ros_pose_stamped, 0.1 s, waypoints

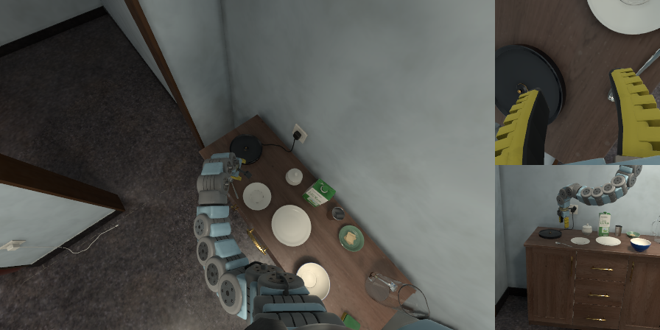R 543 -200 144, 1 -32 -95, -60 76 -26, 62. Base. Camera 265 -33 1040, 29 -22 -93, -60 -80 0
pose: {position: {x: 0.5426, y: -0.1999, z: 0.1443}, orientation: {x: 0.312, y: -0.936, z: 0.155, w: 0.048}}
gripper: {position: 0.0618}
base: {forward: 0.0000, left: 0.0000, turn_left: 0.000}

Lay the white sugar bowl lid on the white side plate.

pose: {position: {x: 0.5161, y: -0.2337, z: 0.1473}, orientation: {x: 0.373, y: -0.912, z: 0.154, w: 0.072}}
gripper: {position: 0.0612}
base: {forward: -0.0006, left: 0.0000, turn_left: 0.000}
